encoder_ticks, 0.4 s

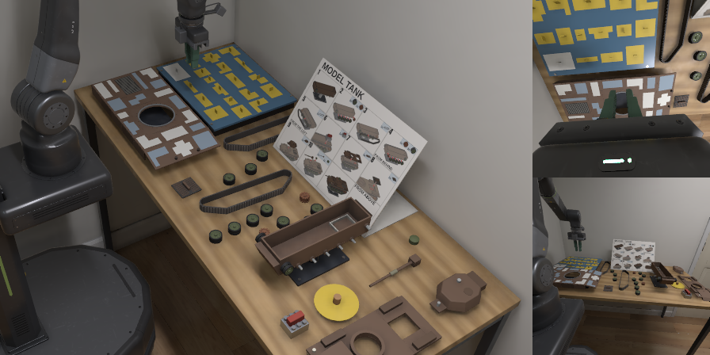R joints -12 26 91 0 62 12, 505 28 1013, -1 0 -100, -1 -100 0, 17. Torso joints 462. Base. Camera -302 -1422 2102, 44 58 -68, 82 -56 5
1913,2349,3089,2051,2758,2188,17,462,0,0,2048

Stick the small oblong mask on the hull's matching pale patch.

1952,2513,2955,2049,2724,2149,17,462,0,0,2048
